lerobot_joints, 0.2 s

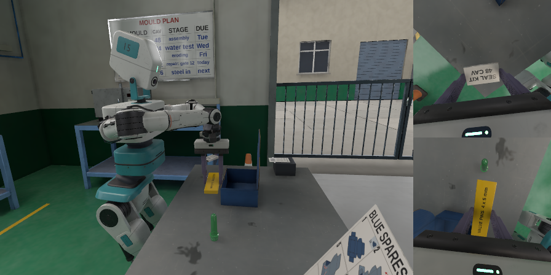R joints 109 48 -105 103 -78 87 -42, 458 -234 156, 0 0 -100, -100 -7 0, 49. L joints 94 66 -98 127 -92 86 -152, 357 271 87, 0 1 -100, -53 -85 -1, 99. Torso joints 317. Base. Camera 610 -1092 544, -19 95 -23, 98 19 -4
{"right_j1.pos": 108.7, "right_j2.pos": 48.5, "right_j3.pos": -104.7, "right_j4.pos": 103.0, "right_j5.pos": -78.3, "right_j6.pos": 86.8, "right_j7.pos": -41.5, "right_grip.pos": 39, "left_j1.pos": 93.8, "left_j2.pos": 66.4, "left_j3.pos": -97.7, "left_j4.pos": 126.8, "left_j5.pos": -91.5, "left_j6.pos": 86.4, "left_j7.pos": -151.6, "left_grip.pos": 77, "t1.pos": 317.4, "forward.pos": 0.0, "left.pos": 0.0, "turn_left.pos": 0.0}

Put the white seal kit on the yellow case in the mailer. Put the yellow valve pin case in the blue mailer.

{"right_j1.pos": 107.6, "right_j2.pos": 41.1, "right_j3.pos": -103.2, "right_j4.pos": 98.6, "right_j5.pos": -77.3, "right_j6.pos": 86.6, "right_j7.pos": -38.1, "right_grip.pos": 31, "left_j1.pos": 93.7, "left_j2.pos": 66.5, "left_j3.pos": -97.7, "left_j4.pos": 126.8, "left_j5.pos": -91.5, "left_j6.pos": 86.4, "left_j7.pos": -151.6, "left_grip.pos": 73, "t1.pos": 317.5, "forward.pos": 0.1, "left.pos": 0.0, "turn_left.pos": 0.0}
